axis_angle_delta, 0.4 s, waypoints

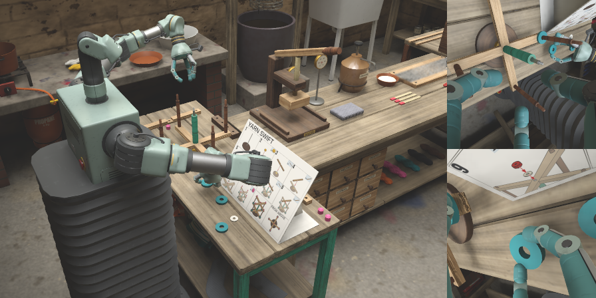R 428 17 817, 27 50 -83, -73 -46 -51, 81, tips 0 -87 145, 10 4 148, -42 23 147. L 531 391 1094, -6 -56 -83, 36 -78 50, 50, tips 0 33 147, 29 -16 146, -29 -17 146. Base. Camera -290 -1254 1959, 43 71 -56, 85 -52 -1

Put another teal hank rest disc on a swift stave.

right position: -4.2 5.7 14.7; rotation: -0.51 -0.86 -0.08 0.7; gripper: 6.7; index: -1.1 0.3 -0.4; middle: 1.1 -0.4 -0.2
left position: 0.0 0.0 0.0; rotation: 0.92 -0.39 0.10 0.1; gripper: 5.1; thumb: 0.0 0.0 0.0; index: 0.1 0.0 0.0; middle: -0.1 -0.1 0.1
base: 0.0 0.0 0.0
